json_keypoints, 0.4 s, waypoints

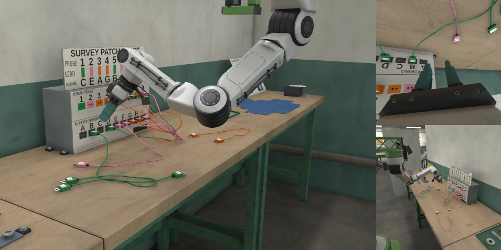R 882 251 160, 50 27 -82, -47 88 0, 34. Base. Camera -16 1195 449, 50 -83 -24, -86 -52 2
{"arm": {"points": [821.3, 218.6, 258.5, 894.4, 227.2, 160.0, 869.2, 274.7, 160.0]}, "base": [0.0, 0.0, 0.000]}

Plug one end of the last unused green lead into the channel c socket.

{"arm": {"points": [794.6, 330.7, 198.8, 856.8, 370.1, 100.3, 813.3, 401.6, 100.1]}, "base": [-0.1, 0.0, 0.000]}
